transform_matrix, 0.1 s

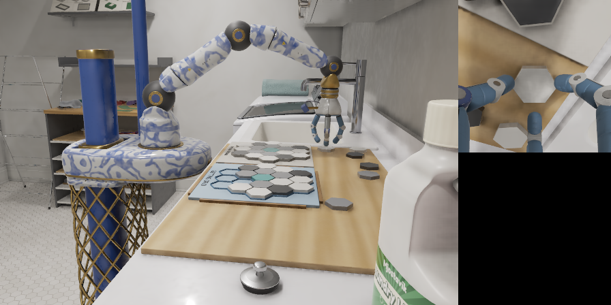R 635 88 49, 0 0 -100, 9 100 0, 50, tips 0 -33 146, 29 16 146, -29 17 146. Base. Camera 529 -1258 328, -17 96 -24, 98 18 0
matrix: -0.996 0.088 0.000 0.635 0.088 0.996 -0.001 0.088 0.000 -0.001 -1.000 0.049; gripper: 0.050; thumb: 0.000 -0.033 0.146; index: 0.029 0.016 0.146; middle: -0.029 0.017 0.146
base: 0.000 0.000 0.000

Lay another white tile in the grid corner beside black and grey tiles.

matrix: -0.995 0.097 0.008 0.635 0.097 0.995 0.001 0.089 -0.008 0.002 -1.000 0.045; thumb: 0.000 -0.034 0.146; index: 0.029 0.016 0.147
